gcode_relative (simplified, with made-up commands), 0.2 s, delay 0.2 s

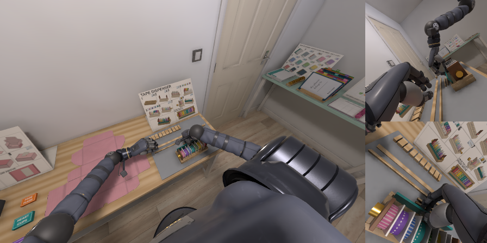R 439 -308 73, -16 -6 -98, 98 -10 -16, 1, tips 15 39 124, 23 55 125, 6 55 125, -10 43 56, -22 42 51. L 498 -113 113, -6 -71 -70, 6 70 -71, 5, tips 15 -36 125, 21 -56 125, 4 -57 125, -13 -58 122, -28 -59 109. Base. Head -34 49. Camera 115 -44 760, 55 -37 -75, -57 -83 0

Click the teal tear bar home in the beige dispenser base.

T1 G91 G1 X1.1 Y0.2 Z-2.7 A0.9 B0.0 C0.0 S0.0
T2 G91 G1 X0.0 Y0.0 Z0.0 A0.0 B0.0 C0.0 S5.5
